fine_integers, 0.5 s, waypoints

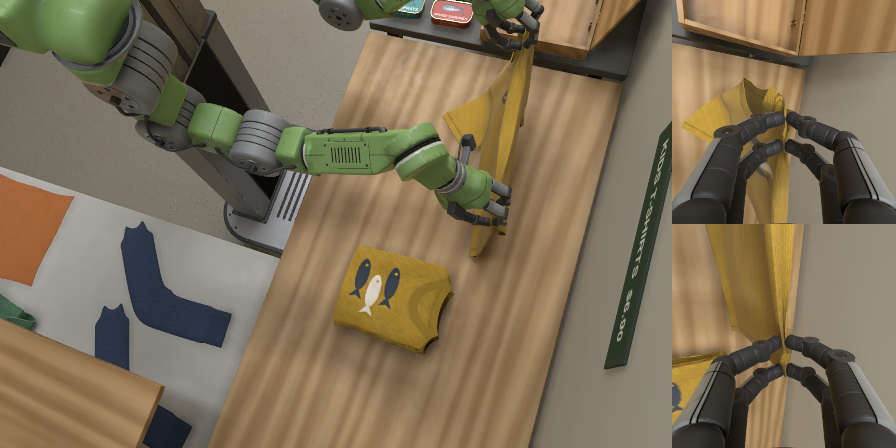R 653 -166 1044, 51 6 -86, 85 10 51, 1, tips 18 -9 144, 18 9 145, -18 8 144, -18 -7 144. L 614 197 1045, 51 7 -86, 85 10 51, 0, tips 18 9 144, 18 -6 143, -18 -8 144, -18 8 144. Base. Camera 657 -511 2052, -25 23 -94, 93 33 -17
65308,-16558,104363,18124,20358,5630,137,1828,-867,14437,1842,870,14455,-1842,766,14378,-1842,-748,14361,61429,19741,104536,18152,20414,5712,0,1836,911,14396,1842,-646,14300,-1842,-763,14363,-1842,806,14432,0,0,0

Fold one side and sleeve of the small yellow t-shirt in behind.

67880,-14024,108693,16860,20105,6997,0,1823,1609,12966,1842,-2704,11986,-1842,-2648,12056,-1842,2712,11971,61752,21858,108794,16880,20146,7073,0,1843,-1485,12975,1842,2622,12100,-1842,2648,11988,-1842,-2719,12053,12,-8,0
